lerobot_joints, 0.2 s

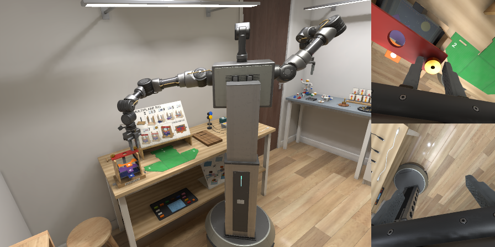R joints -19 133 23 109 -72 37 131, 426 -468 533, 0 0 -100, 0 -100 0, 110. L joints 134 97 61 79 74 -1 -18, -212 682 213, 0 -1 -100, 91 -41 0, 35. Torso joints 915. Base. Camera -1318 68 840, 90 21 -37, 20 -98 -8
{"right_j1.pos": -19.3, "right_j2.pos": 132.9, "right_j3.pos": 22.9, "right_j4.pos": 109.2, "right_j5.pos": -72.2, "right_j6.pos": 36.6, "right_j7.pos": 131.2, "right_grip.pos": 100, "left_j1.pos": 134.2, "left_j2.pos": 96.7, "left_j3.pos": 60.9, "left_j4.pos": 78.8, "left_j5.pos": 74.3, "left_j6.pos": -1.4, "left_j7.pos": -18.3, "left_grip.pos": 32, "t1.pos": 915.0, "forward.pos": 0.0, "left.pos": 0.0, "turn_left.pos": 0.0}

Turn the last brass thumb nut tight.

{"right_j1.pos": -19.2, "right_j2.pos": 132.9, "right_j3.pos": 22.9, "right_j4.pos": 109.2, "right_j5.pos": -72.2, "right_j6.pos": 36.5, "right_j7.pos": 131.3, "right_grip.pos": 100, "left_j1.pos": 132.3, "left_j2.pos": 96.8, "left_j3.pos": 63.0, "left_j4.pos": 78.5, "left_j5.pos": 74.3, "left_j6.pos": -1.1, "left_j7.pos": 15.3, "left_grip.pos": 32, "t1.pos": 915.0, "forward.pos": 0.0, "left.pos": 0.0, "turn_left.pos": 0.0}
